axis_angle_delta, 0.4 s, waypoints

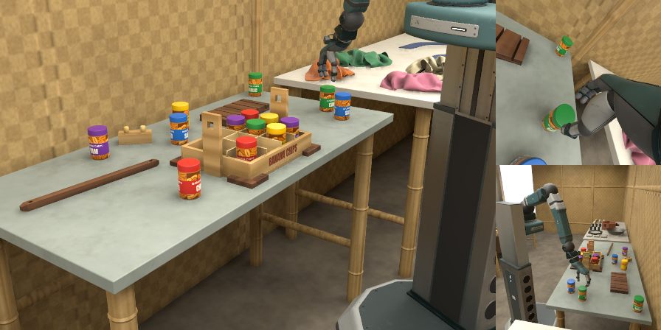R 8 -590 128, 0 1 -100, -11 -99 -1, 61, tips 15 9 124, 21 85 125, 4 85 125. Base. Camera 1158 1019 572, -43 -83 -37, -89 46 -1

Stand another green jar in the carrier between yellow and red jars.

position: -0.2 0.0 -4.2; rotation: -0.73 0.36 0.58 0.3; gripper: 6.2; thumb: 0.0 -0.1 0.0; index: 0.0 0.0 0.0; middle: 0.0 0.1 0.0
base: 0.0 0.0 0.0
